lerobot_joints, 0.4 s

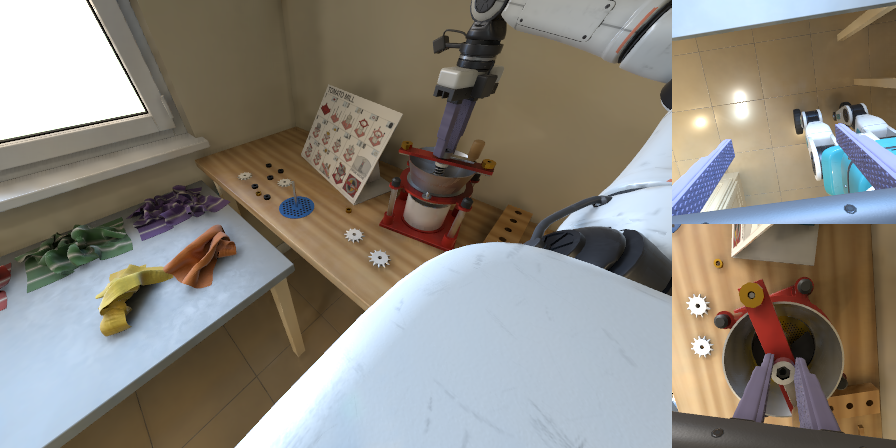R joints 25 113 -19 83 110 -100 4, 303 -615 229, 0 0 -100, -31 -95 0, 26. L joints 3 125 39 123 -38 98 -130, 257 271 308, 0 0 -100, 0 -100 0, 128. Torso joints 394. Base. Head -46 43. Camera 128 -59 469, 51 -52 -68, -72 -70 0
{"right_j1.pos": 24.9, "right_j2.pos": 112.8, "right_j3.pos": -18.7, "right_j4.pos": 83.5, "right_j5.pos": 110.0, "right_j6.pos": -99.6, "right_j7.pos": 4.5, "right_grip.pos": 20, "left_j1.pos": 2.7, "left_j2.pos": 125.2, "left_j3.pos": 39.1, "left_j4.pos": 123.4, "left_j5.pos": -37.5, "left_j6.pos": 98.2, "left_j7.pos": -130.4, "left_grip.pos": 100, "t1.pos": 394.2, "forward.pos": 0.0, "left.pos": 0.0, "turn_left.pos": 0.0, "pan.pos": -45.7, "tilt.pos": 43.0}

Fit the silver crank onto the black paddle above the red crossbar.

{"right_j1.pos": 25.6, "right_j2.pos": 112.4, "right_j3.pos": -19.8, "right_j4.pos": 83.8, "right_j5.pos": 109.8, "right_j6.pos": -99.0, "right_j7.pos": 4.4, "right_grip.pos": 0, "left_j1.pos": 2.7, "left_j2.pos": 125.3, "left_j3.pos": 39.2, "left_j4.pos": 123.4, "left_j5.pos": -37.5, "left_j6.pos": 98.1, "left_j7.pos": -130.4, "left_grip.pos": 100, "t1.pos": 394.2, "forward.pos": 0.0, "left.pos": 0.0, "turn_left.pos": 0.0, "pan.pos": -45.6, "tilt.pos": 43.0}
